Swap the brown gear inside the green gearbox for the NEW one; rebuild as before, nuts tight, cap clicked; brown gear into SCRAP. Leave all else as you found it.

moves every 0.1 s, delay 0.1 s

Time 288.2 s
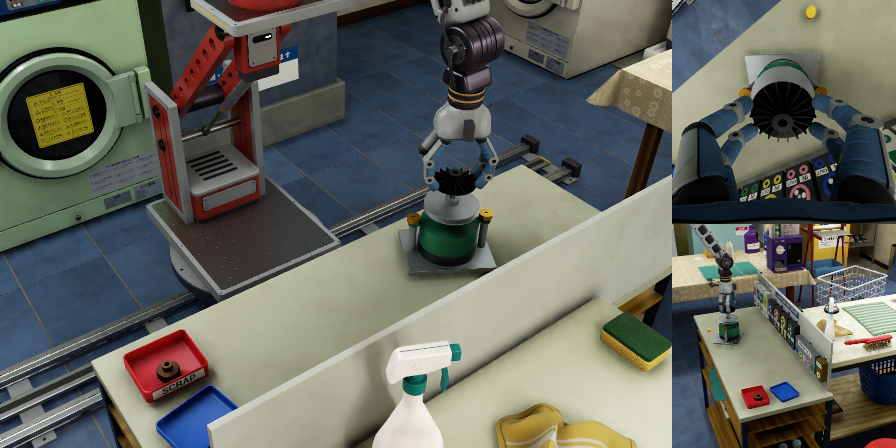C537 R554682521500600500600500509064t519459646i518539646m482538646r482459646e519543566

hold
hold
hold
R500509500
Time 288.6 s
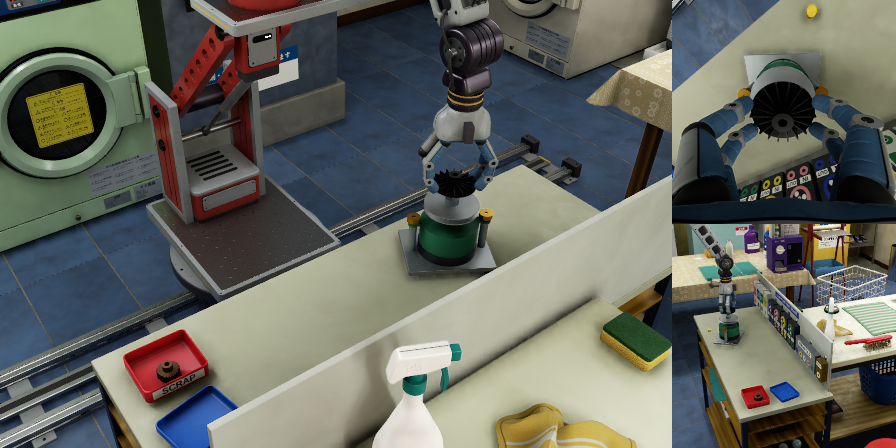C537 R553683521500600500600500509064t519459646i518539646m482538646r482459646e519544566

R500517500
R500517500
R500511500
hold
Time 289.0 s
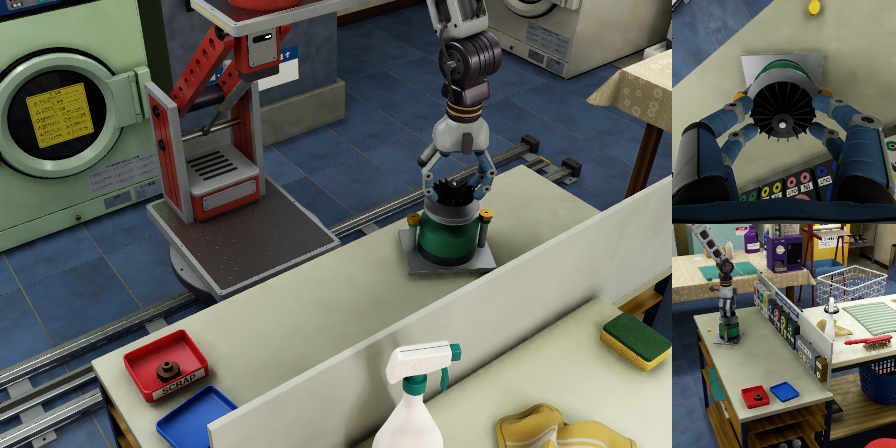C537 R553689521500600500600500509064t519459646i518539646m482538646r482459646e521548564

R500502500
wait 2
Rt500506499i500488498m500488498r500514498
R500499500500501500500t499500500i500499500m500499500r500500501
Rt500499500i500501500m500501500r500499500
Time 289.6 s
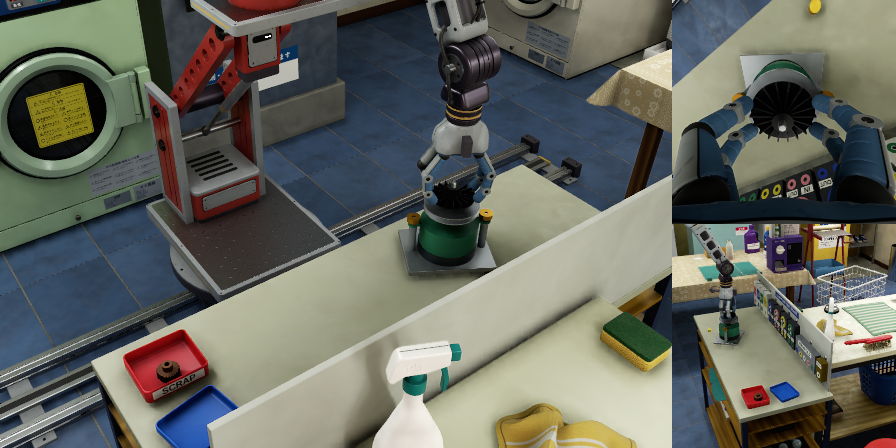C537 R553690521500600500600500509065t519458646i518539646m482539646r482459646e521549564

R500500500500500500500
Rt501500500i500501500m500501500
R500500500t500499500i500501500r500499500
Rt500495500i500505500m500505500r500496500
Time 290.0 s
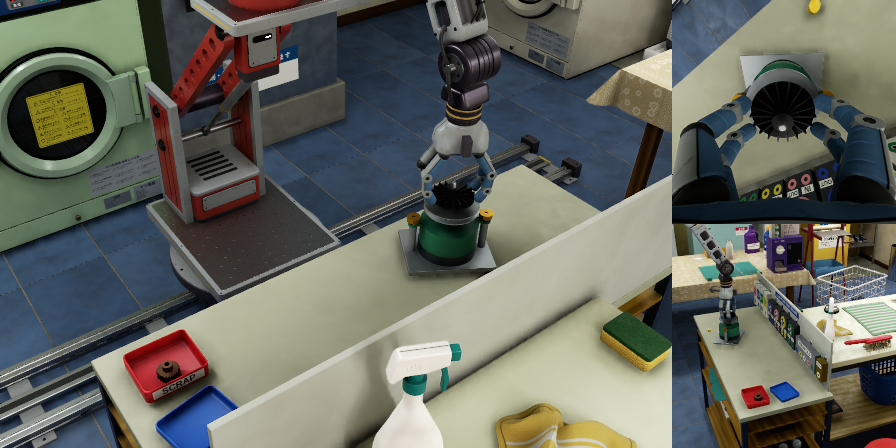C537 R553690521500600500600500508069t519456646i518541646m482541646r482457647e521549564

Rt500493500i500509500m500510500r500492500
Rt500495500i500507500m500508500r500495500
Rt500499500m500504500r500498500
R500498500i500501500
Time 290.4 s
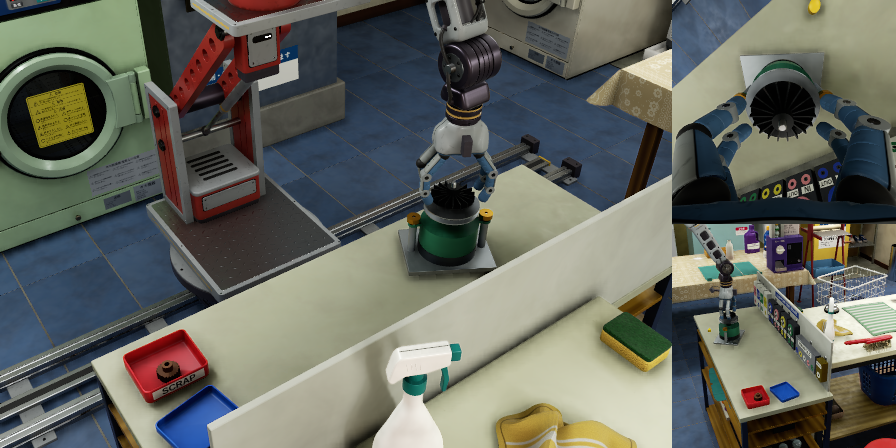C537 R553689521500600500600500508082t519450647i518549647m482549647r482451647e521549564

R500490500
R500481501
R500475503
R500475508500501500500t500502500i500498500m500498500r500501500
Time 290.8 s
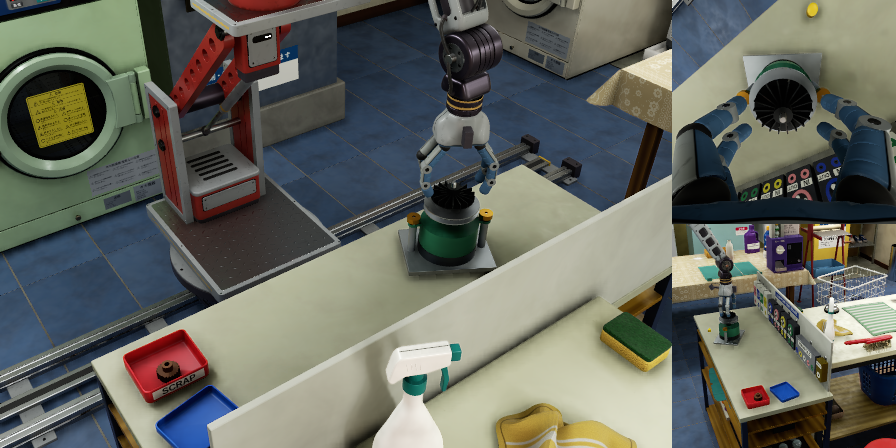C537 R553684521500600500600500508082t519451646i518549647m482549647r482451647e520545565

R500488522501505500500t500505500i500495500m500495500r500505500
R502506536501508500500t500508500i500491500m500491500r500508500
R508523544500510501500t500510500i500489500m500489500r500511500
R514533546500511501500t500508500i500489500m500489500r500511500
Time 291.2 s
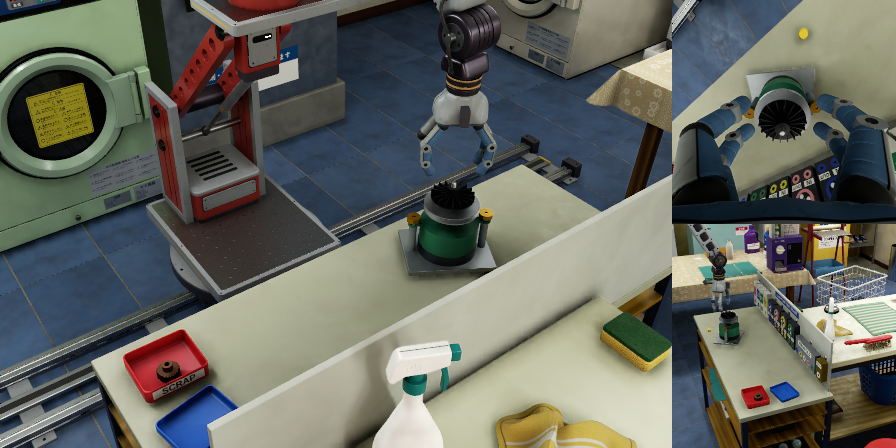C537 R554682532500600500600500500069t519457647i518543647m482543647r482456647e520539570

R518542540500510500500t500508500i500489500m500489500r500512500
R519547532500509499500t500509500i500488500m500488500r500512500
R516551522500507500500t500510500i500488500m500488500r500512500
R512549514500504500500t500511500i500490500m500490500r500511500
